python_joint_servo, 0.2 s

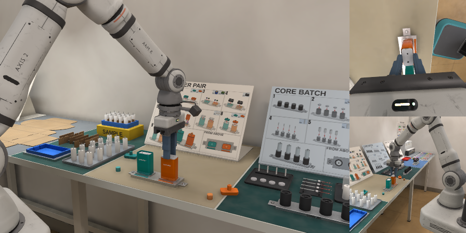R joints 5 26 107 1 47 -113, 563 -38 893, 0 1 -100, -95 -30 0, 25. Torso joints 429. Base. Camera -61 -696 1208, 68 70 -21, 72 -70 0
arm.servo_j([0.080, 0.453, 1.871, 0.016, 0.822, -1.968])
arm.gripper.move(0.025)
torso.move(0.429)
base.move(0.000, 0.000, 0.000)

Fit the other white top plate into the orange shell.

arm.gripper.move(0.040)
